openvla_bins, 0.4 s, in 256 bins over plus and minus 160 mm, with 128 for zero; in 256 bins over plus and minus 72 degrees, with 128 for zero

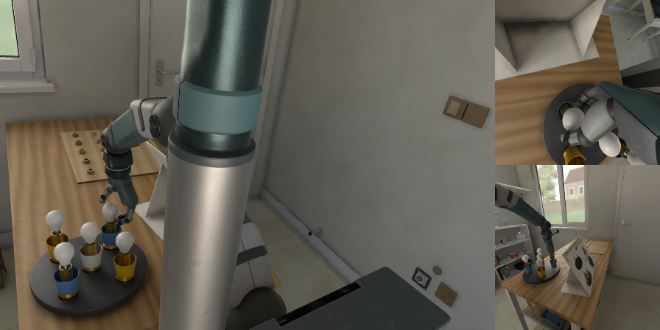R -388 126 1060, -68 55 49, 66 75 8, 52, tips 15 13 125, 21 80 125, 4 80 125. Base. Camera 796, 14 -88 -44

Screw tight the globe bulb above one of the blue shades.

127 127 130 140 53 90 139 128 128 128 128 128 128 128 128 128 128 128 128
